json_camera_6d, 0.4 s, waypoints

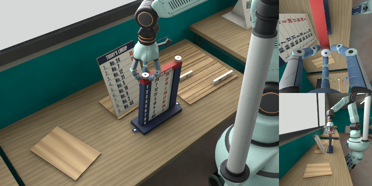R 20 -68 1153, -3 72 69, 0 69 -72, 32, tips 0 -24 147, 21 12 147, -21 12 147. Base. Camera 1036, 3 -72 -69
{"arm": {"position": [0.020, -0.068, 1.153], "rotation": [0.999, 0.023, 0.024, 0.001, 0.689, -0.725], "gripper": 0.032, "thumb": [0.000, -0.024, 0.147], "index": [0.021, 0.012, 0.147], "middle": [-0.021, 0.012, 0.147]}, "base": [0.000, 0.000, 0.000]}

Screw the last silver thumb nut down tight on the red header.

{"arm": {"position": [0.020, -0.068, 1.153], "rotation": [0.631, -0.520, 0.575, 0.775, 0.453, -0.441], "gripper": 0.021, "thumb": [0.000, -0.018, 0.147], "index": [0.016, 0.009, 0.147], "middle": [-0.016, 0.009, 0.147]}, "base": [0.000, 0.000, 0.000]}
